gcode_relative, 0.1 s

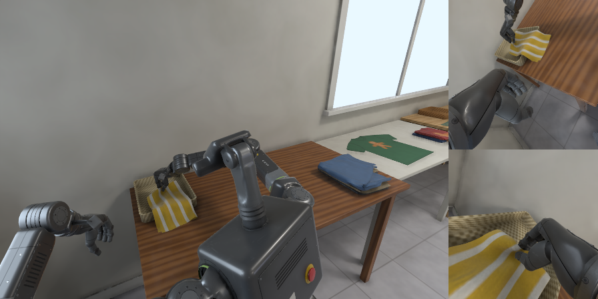R 727 -89 72, 24 5 -97, 95 21 24, 0, tips 16 32 123, 21 47 124, 4 45 125, -13 47 121, -28 49 109. L 453 267 173, 0 0 -100, -60 80 0, 34, tips 15 -22 124, 21 -71 125, 4 -71 125, -13 -72 122, -27 -74 109. Base. Camera -180 367 701, 64 -65 -41, -73 -69 -5

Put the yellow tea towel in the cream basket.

T1 G91 G1 X1.7 Y-0.4 Z-4.6 A-0.3 B0.2 C0.4 S0.0
T2 G91 G1 X0.0 Y0.0 Z0.0 A0.0 B0.0 C0.0 S34.2
